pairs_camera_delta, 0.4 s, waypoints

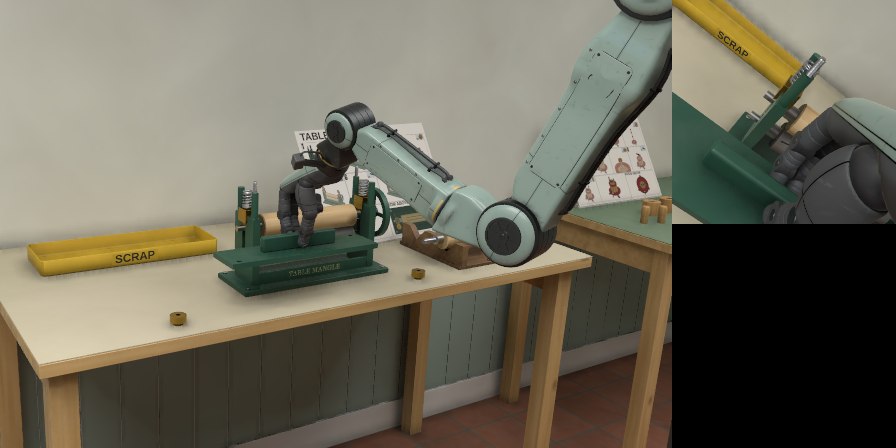R -70 24 1498, -5 96 27, -55 -25 79, 10, tips 20 42 148, 30 72 150, 8 71 150, -13 51 67. Base. Camera 558, 5 -96 -27

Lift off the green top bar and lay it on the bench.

position x=-2 y=+66 z=+17 rotation rx=+0.2 ry=-0.1 rz=+0.4 grip=-10 thumb thumb_x=+3 thumb_y=+30 thumb_z=-12 index index_x=-2 index_y=-15 index_z=-5 middle middle_x=-1 middle_y=-14 middle_z=-6 ring ring_x=+0 ring_y=+0 ring_z=+0 | base forward=+0 left=+0 turn_left=+0.0
